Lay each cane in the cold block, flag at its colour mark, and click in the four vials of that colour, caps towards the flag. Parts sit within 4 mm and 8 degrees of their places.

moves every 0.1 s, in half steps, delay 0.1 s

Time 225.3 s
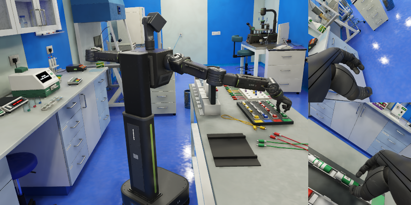C518 R676638601501597522600500497009t513524604i513555605m505535559r492534553l482533548e579581595 L428617817500600500511500401036t513485605i520436605m506436605r492466555l482467550e379561740

R500498506t500504500i500496500
R500498510r500500502l500500501
R500498514i501495500
R500500514t500503500i501496500
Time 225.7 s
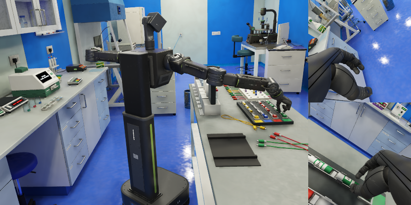C518 R676638602501597522600500497005t513527604i513552605m505537562r492534555l482532550e579580595 L428617817500600500511500401036t513485605i520436605m506436605r492466555l482467550e379561740

R500500514i500496500
R500500514t500503500i500496500
R500502514t500503500i500496500
R500504512i501495500
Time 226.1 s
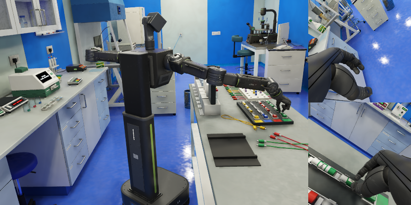C518 R676638604501597522600500497000t513530604i514547605m505537562r492534556l482533550e580580595 L428617817500600500511500401036t513485605i520436605m506436605r492466555l482467550e379561740

R498506508t500503501i501495500
R498508504t499503500
R498514500t499504500
R500518500t500503499i500497499
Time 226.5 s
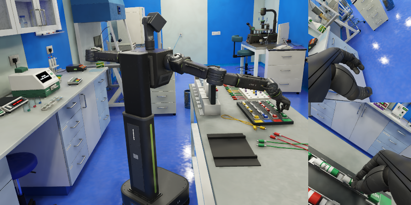C518 R676639605501597522600500497000t513532605i514542605m505537562r492534556l482533550e580580595 L428617817500600500511500401036t513485605i520436605m506436605r492466555l482467550e379561740

R500522500t501508497i501493497m500500499r500500499l500500499
R500528498t501512496i502489496m500500497r500500497l501500498
R498530498t501509497i502492497
Ri501492497m500500497l501500498
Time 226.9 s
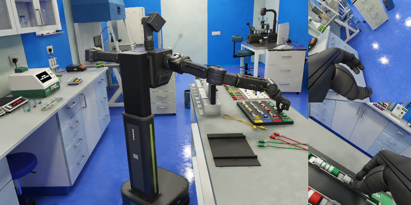C518 R676640605502597523600498497000t514533605i516541605m505537560r492534553l483533548e581580596 L427617818500600500511500401036t513485605i520436605m506436605r492466555l482467550e379561740

Rm500500497r500500498l500500498
hold
R500528498
Rm500500499r500501498l500501499
R500522498
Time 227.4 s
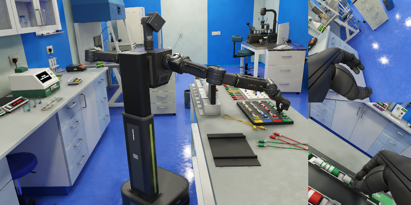C518 R676640605502597523600498497000t513532604i515541605m505537556r492534551l482533546e581580596 L427617818500600500511500401036t513485605i520436605m506436605r492466555l482467550e379561740

R500488502496498504500t500502499i499499500m500500501r499500500l500501500e488502492
R500450512494496502500t499491500i498513501m500500504r499500503l500500501
R500432546484488498500t500483500i498522501m500500505r500500503l500500503
R498424586476480492500t500484500i498521500m500500505r500500503
R494444622468474490500m500500502
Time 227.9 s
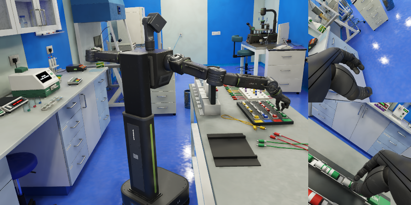C518 R676634608501598519600499500012t513522605i513555606m505537561r492534553l482533548e579579594 L428617817499600500511500401036t513485605i520436605m506436605r492466555l482467550e379562740

R493466644466472488500m500500501r500500502l500500501
R495484654464470488500t500498500
R497492658464470488500
R495496660464470488500
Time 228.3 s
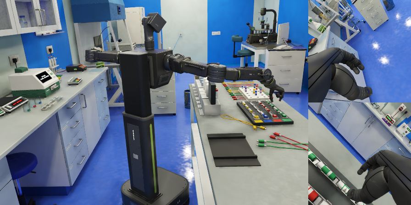C518 R675629626505600503599495513023t513515604i512564605m505537562r492534555l482534549e581576596 L428617817500600500511500401036t513485605i520436605m506436605r492466555l482467550e379562740

R493496658464470488500
R493496660466470486500
R493496658466470486500
R493496658464470488500
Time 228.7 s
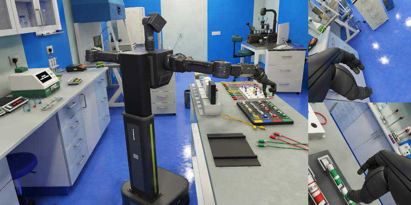C518 R675628652513598483594493532023t513514604i512564605m505537562r492534555l482534549e592572606 L428617817499600500511500401036t513485605i520436605m506436605r492466555l482467550e379562740

R493496656464470488500e568482596
R493496656464470488500e566478608 Le502494502
R491498656464470488500
R491498656464470488500
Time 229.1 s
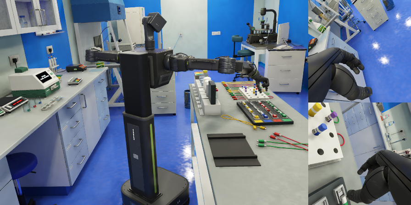C518 R675628676523592468588495548023t513514604i512564605m505537562r492534555l482534549e602570622 L428617818499600500511500401036t513485605i520436605m506436605r492466555l482467550e379561740

R493500650466472488500
R494518624474478490500
R494534592482484492500
R496534552
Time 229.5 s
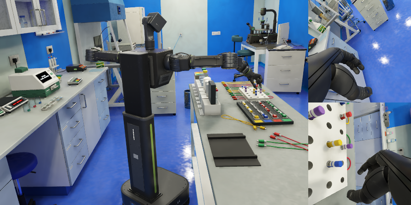C518 R675629697533584456580499560023t513514604i512564605m505537562r492534555l482534549e608569640 L428617818499600500511500401036t513485605i520436605m506436605r492466555l482467550e379561740

hold
R498510508
hold
hold
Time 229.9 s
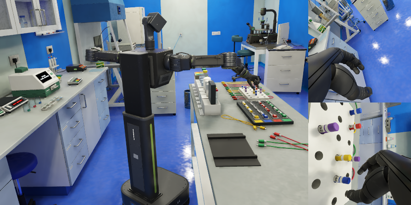C518 R674632702536582455578500562023t513514604i512564605m505537562r492534555l482534549e609570643 L428617818500600500511500401036t513485605i520436605m506436605r492466555l482467550e379561740

hold
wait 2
R498498496
R498498494
hold
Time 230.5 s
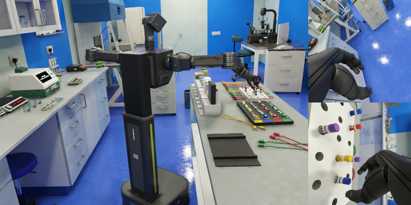C518 R674632702536582455578500562023t513514604i512564605m505537562r492534555l482534549e609570643 L428617818500600500511500401036t513485605i520436605m506436605r492466555l482467550e379561740

hold
hold
hold
R500514498t500506500i500494500l500499501
R500526500t500512500i500488500
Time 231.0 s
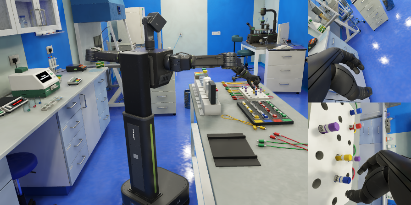C518 R674633702536582455578500562022t513515604i512563606m505537562r492534555l482533550e609570643 L428617818500600500511500401036t513485605i520436605m506436605r492466555l482467550e379561740

R500534500t500512500i501487500
R500532500t500511500i500493500
R498522498t500503500i501495500
Rt500504500i500497500
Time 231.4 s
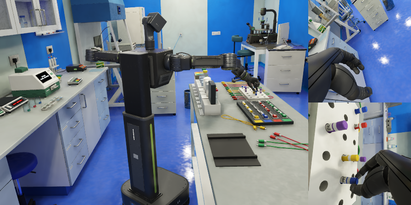C518 R675637702536582455578500562004t512528605i513552606m505537562r492534555l482533550e609572645 L428617818500600500511500401036t513485605i520436605m506436605r492466555l482467550e379561740

Rt501503499i501494498l501500499
Rt501506498i501493498m500500497r500500498l501500498
Ri501493497
Rt502509498i502491498r500500498l501500498
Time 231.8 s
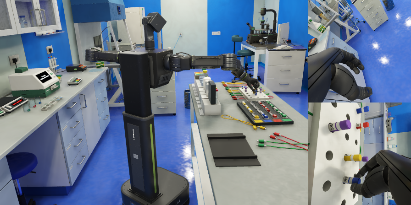C518 R674638702536582455578500562003t512528604i513550605m505537560r492534554l482533549e609572645 L428617818500600500511500401036t513485605i520436605m506436605r492466555l482467550e379561740

R500500498t502508498m500500497r500500498l501500498
Ri501492498r500500498
R500496498i501491497m500500497r500500498l500500498
R500474498
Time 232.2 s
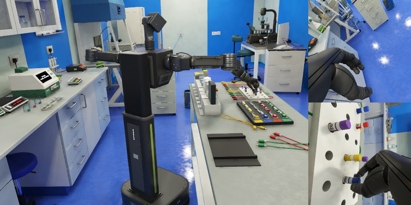C518 R674638702536582455578500562002t512528604i513549606m505537557r492534552l483533547e609572645 L428617818500600500511500401036t513485605i520436605m506436605r492466555l482467550e379561740

R500444494502502502500m500500498r500500498l500500498e498474484 Le500498500
R494414476512508504500
R486400452522514508500
R478418418532520510500m500500499r500501499l500501499
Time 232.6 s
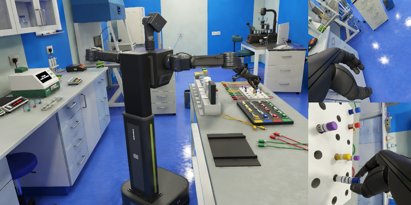C518 R674628700533584458580498560003t513528605i513549606m505537555r492534550l482533545e608568639 L428617818500600500511500401036t513485605i520436605m506436605r492466555l482467550e379561740

R472448388538524514500
R466478368542526514500
R465492358546528516500r499501499l500501500
R463498354546530516500
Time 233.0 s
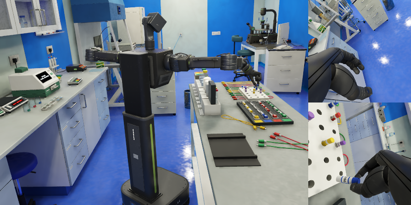C518 R669622682523594473587493548003t513528605i513549606m505537555r492535549l482534544e601569619 L428617818500600500511500401036t513485605i520436605m506436605r492466555l482467550e379561740

R461500352546530516500
R461502352546530514500e396534382
R461502354544528514500e390538394 Le500508500
R461502354544528514500e386542406
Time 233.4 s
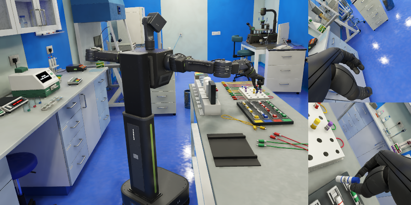C518 R663622661512599494594490532002t513528605i514549606m505537555r491536549l482534544e586574600 L428617818500600500511500401036t513485605i520436605m506436605r492466555l482467550e379561740

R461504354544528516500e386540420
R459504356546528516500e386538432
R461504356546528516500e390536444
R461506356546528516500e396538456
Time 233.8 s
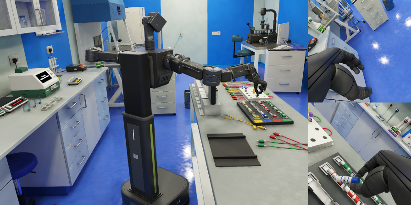C518 R657623639505599516598493516002t513528605i514549606m505537555r491536549l482534544e568580588 L428617817500600500511500401036t513485605i520436605m506436605r492466555l482467550e379561740

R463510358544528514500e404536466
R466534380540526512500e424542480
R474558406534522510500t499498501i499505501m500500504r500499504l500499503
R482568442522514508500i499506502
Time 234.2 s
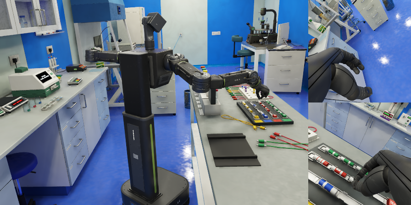C518 R652625622502594535600497502000t514533603i514543604m505537555r491536549l482534544e558584584 L428617817500600500511500401036t513485605i520436605m506436605r492466555l482467550e379562740

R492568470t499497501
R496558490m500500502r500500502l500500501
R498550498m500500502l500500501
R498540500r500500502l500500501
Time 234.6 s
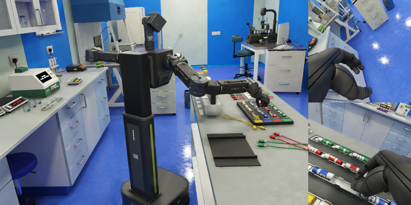C518 R651635617501591542600500498000t513530604i513549606m505537559r491535553l482533547e554589584 L428617817500600500511500401036t513485605i520436605m506436605r492466555l482467550e379562740

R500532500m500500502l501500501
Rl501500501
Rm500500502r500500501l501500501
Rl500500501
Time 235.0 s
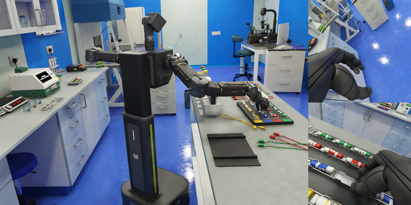C518 R651640617501591542600500498000t513530604i513549606m505537561r491535554l482533549e554591585 L428617817500600500511500401036t513485605i520436605m506436605r492466555l482467550e379562740

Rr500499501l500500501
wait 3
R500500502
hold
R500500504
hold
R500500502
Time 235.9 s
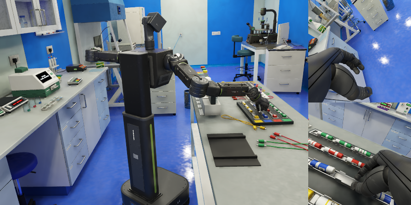C518 R651640617501591542600500498000t513530604i513549606m505537562r491534556l482533550e554591585 L428617817500600500511500401036t513485605i520436605m506436605r492466555l482467550e379562740

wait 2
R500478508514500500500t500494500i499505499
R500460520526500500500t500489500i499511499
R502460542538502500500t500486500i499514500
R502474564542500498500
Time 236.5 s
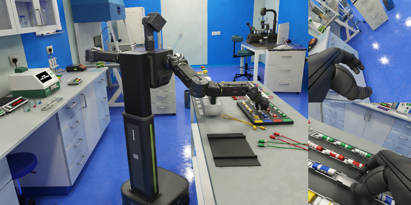C518 R651637619501588548600500497011t513523604i513556605m506537562r491534556l482533550e554592585 L428617817500600500511500401036t513485605i520436605m506436605r492466555l482467550e379562740

R502496570540500498500t500494500e500546516
R502510562534500498500i500502500
R502512542524500500500
R500508522514500500500
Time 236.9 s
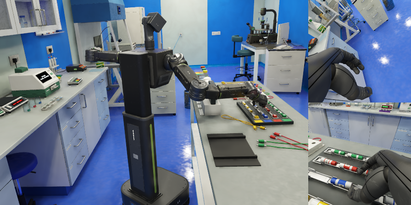C518 R651636629502576565600500497023t512515604i512564605m506537562r491534556l482533550e554598587 L428617817500600500511500401036t513485605i520436605m506436605r492466555l482467550e379562740

hold
hold
R500500502
hold
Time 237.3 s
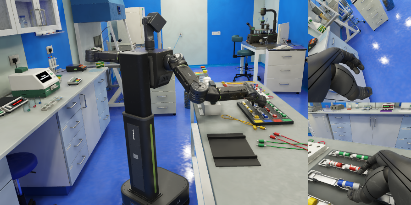C518 R651637631502573568600500497023t512515604i512564605m506537562r491534556l482533550e554599588 L428617817500600500511500401036t513485605i520436605m506436605r492466555l482467550e379562740

Rt500503500i500497500
R500510500t500509500i500491500
R500518500t500512500i500488500
R500526500t500512500i501488500
R500526500t500502499i500496499
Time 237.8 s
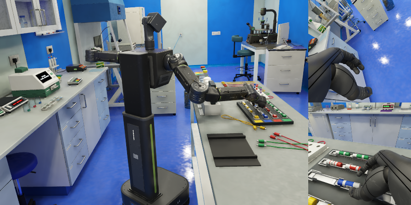C518 R651638631502573568600500497009t512524605i512555606m506537562r491534556l482533550e554600588 L428617817500600500511500401036t513485605i520436605m506436605r492466555l482467550e379562740

Rt501507498i502492497m500500498r500500498l500500499
Rt500503500i500498500m500499500r501500500l500500501
Rt500502500i500497500l501500500
Rt500505499i500494499m500500498r500501498l501500498
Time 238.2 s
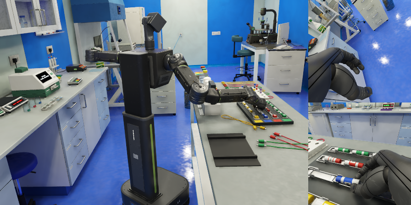C518 R651641631502573568600500497003t513528604i513550605m506536562r492534555l482533550e554601589 L428617817500600500511500401036t513485605i520436605m506436605r492466555l482467550e379562740

Rm500500497r500500497
Rt500507498i501493498
Rm500500497r500500498l500500498
Rr500500498
Rm500500497r500500498l500500498
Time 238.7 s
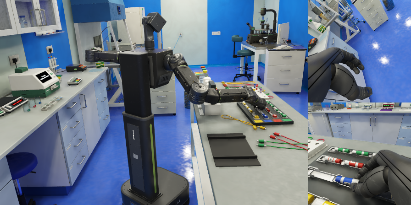C518 R651641631502573568600500497002t513528604i513548605m506537557r492534551l482533546e554601589 L428617817500600500511500401036t513485605i520436605m506436605r492466555l482467550e379562740

R500496500
R500490500t500506498m500500498r500501498l500501498
R500482502
R500476502
R498480502
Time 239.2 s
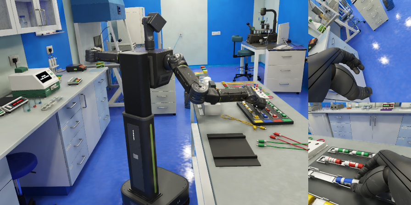C518 R651640631502573568600500497002t513528604i513548605m506537555r492534549l482534544e554600588 L428617817500600500511500401036t513485605i520436605m506436605r492466555l482467550e379562740

Rm500501499r499501499
R500494500
hold
hold
